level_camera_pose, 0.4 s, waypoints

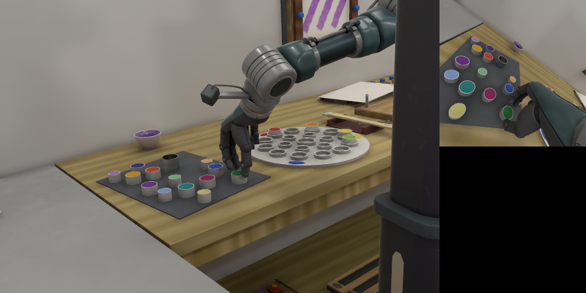R 12 335 898, -1 100 0, -42 0 91, 34, tips 15 22 125, 23 71 125, 7 71 125, -10 40 66, -22 39 60. Base. Camera 372, -2 31 95, 100 7 0
R503584475499600500458500591034t500500500i500500500m500500500r500500500l500500500 B500500500

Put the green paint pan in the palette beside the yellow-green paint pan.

R503587475499600500458500591023t500506500i500496500m500496500
